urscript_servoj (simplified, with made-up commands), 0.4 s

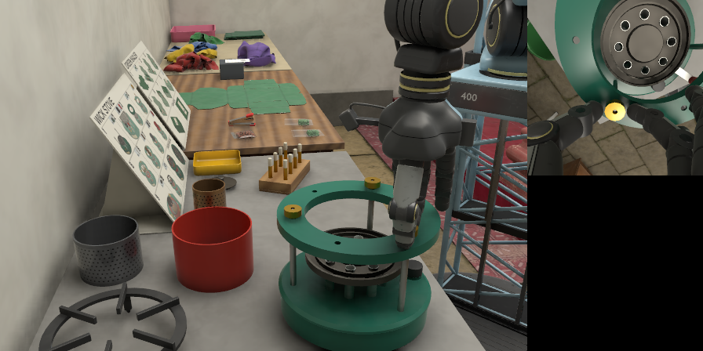R joints -35 39 -36 102 29 48 148, 720 97 202, 1 -1 -100, -95 -30 0, 30, tips 0 -28 176, 30 96 176, 0 25 178, -30 94 176. Torso joints 507. Base. Camera 1301 381 540, -66 -64 -39, -68 73 -3
servoj([-0.6115, 0.6770, -0.6308, 1.7821, 0.5048, 0.8431, 2.5808])
rq_move(205)
set_thumb([0.000, -0.028, 0.176])
set_index([0.030, 0.096, 0.176])
set_middle([0.000, 0.025, 0.178])
set_ring([-0.030, 0.094, 0.176])
set_torso([0.507])
set_base([0.000, 0.000, 0.0000])

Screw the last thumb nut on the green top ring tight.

servoj([-0.5968, 0.6661, -0.6095, 1.7817, 0.4828, 0.8403, 2.5007])
rq_move(199)
set_thumb([0.000, -0.030, 0.175])
set_index([0.030, 0.116, 0.164])
set_middle([0.000, 0.028, 0.178])
set_ring([-0.030, 0.118, 0.162])
